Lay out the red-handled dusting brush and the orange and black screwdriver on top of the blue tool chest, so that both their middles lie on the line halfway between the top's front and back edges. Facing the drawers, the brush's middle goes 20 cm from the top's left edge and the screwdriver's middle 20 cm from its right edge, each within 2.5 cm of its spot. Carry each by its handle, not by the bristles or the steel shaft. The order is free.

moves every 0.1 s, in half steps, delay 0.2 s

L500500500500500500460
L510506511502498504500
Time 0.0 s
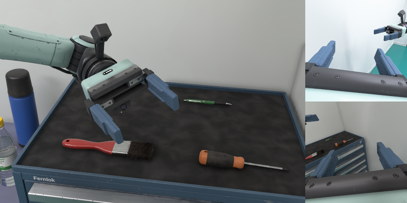C531 R506592296565507576576501435094e409552222 L500576361555507417418525448094e411550366

L524518526506494508500
L541530543511486517500
L551540555517480525500
L554546561519474531500
L551548560520470532500
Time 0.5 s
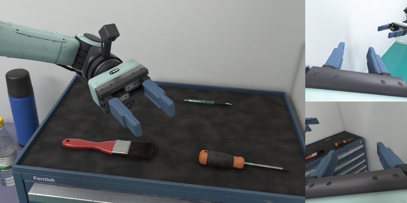C531 R506592296565507576576501435094e409552222 L505579367559515421420521444054e415550367

L549550561521468534500
L548550559520466532500
L548550561520466532500
L547552560520466532500
L545550560521464530500
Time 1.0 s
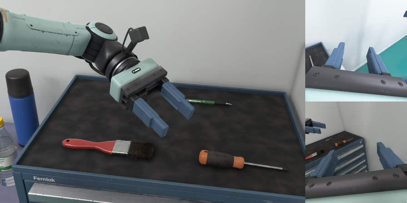C531 R506592296565507576576501435094e409552222 L515589378568540438429513431054e421549366

L544552559521464530500
L544552559520462528500
L542552560520462528500
L541554558522460527500
L541554558521460525500
